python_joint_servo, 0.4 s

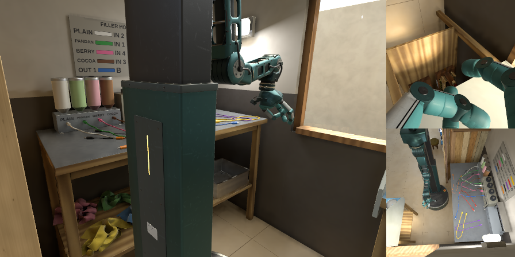R joints 1 0 103 3 -106 40, 435 -57 100, 45 -38 -81, 62 -52 59, 34, tips 0 29 106, 20 12 152, -20 12 153. Torso joints 792. Base. Camera -440 -424 298, 67 69 -25, 72 -70 1
arm.servo_j([0.021, -0.009, 1.799, 0.045, -1.843, 0.691])
arm.gripper.move(0.034)
arm.move_thumb(0.000, 0.029, 0.106)
arm.move_index(0.020, 0.012, 0.152)
arm.move_middle(-0.020, 0.012, 0.153)
torso.move(0.792)
base.move(0.000, 0.000, 0.000)

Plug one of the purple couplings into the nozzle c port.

arm.servo_j([0.020, -0.001, 1.788, 0.045, -1.841, 0.690])
arm.move_middle(-0.021, 0.012, 0.152)
base.move(0.010, 0.000, 0.024)
